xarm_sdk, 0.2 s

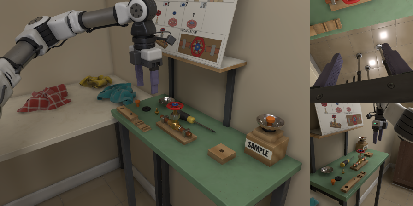R 668 -145 212, 0 0 -100, -24 -97 0, 72. Camera 161 -648 485, 66 62 -42, 67 -74 -4
arm.set_servo_cartesian([668.1, -144.8, 211.6, 179.8, -0.1, -14.1])
arm.set_gripper_position(560)

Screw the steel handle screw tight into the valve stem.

finish()
